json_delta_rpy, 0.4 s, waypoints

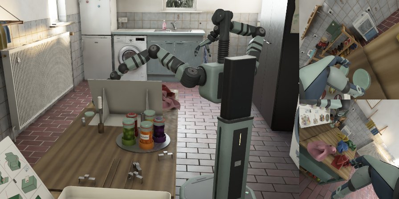R 353 -58 333, 0 -1 -100, 63 78 -1, 81, tips 13 -10 103, 18 89 104, 3 90 105, -11 90 102. L 410 668 64, 0 1 -100, -14 -99 -1, 72, tips 13 3 104, 20 -82 105, 5 -82 105, -8 -34 55. Base. Camera -1467 1177 720, 86 -39 -31, -41 -91 0

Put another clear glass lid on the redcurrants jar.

{"right": {"position": {"x": -0.1, "y": -0.2, "z": 0.0}, "thumb": {"thumb_x": 0.0, "thumb_y": 0.1, "thumb_z": 0.0}, "index": {"index_x": 0.0, "index_y": -0.1, "index_z": 0.0}, "ring": {"ring_x": 0.0, "ring_y": -0.1, "ring_z": 0.0}}, "left": {"position": {"x": -3.6, "y": -2.0, "z": -40.6}, "rotation": {"roll": -0.5, "pitch": 0.1, "yaw": 0.0}, "grip": 0.89, "thumb": {"thumb_x": 0.1, "thumb_y": -0.2, "thumb_z": 0.0}, "middle": {"middle_x": -0.1, "middle_y": -0.2, "middle_z": 0.0}, "ring": {"ring_x": 0.0, "ring_y": -0.2, "ring_z": -0.1}}, "base": {"forward": -0.1, "left": 0.0, "turn_left": 0.0}}
